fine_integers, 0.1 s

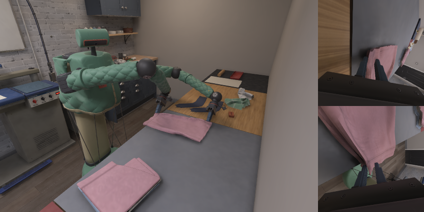R 485 216 29, 0 -67 -74, 0 -74 67, 22. L 893 307 30, 0 -74 -67, -9 -67 74, 22. Base. Camera 1142 -834 709, -47 76 -45, 85 52 0
48531,21629,2906,24063,3,-32,2220,89347,30717,3005,23024,-1071,513,2165,0,0,0

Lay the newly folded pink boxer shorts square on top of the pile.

48529,21825,3161,24064,1,-28,2219,89352,30918,3250,23024,-1073,514,2165,1,1,-1
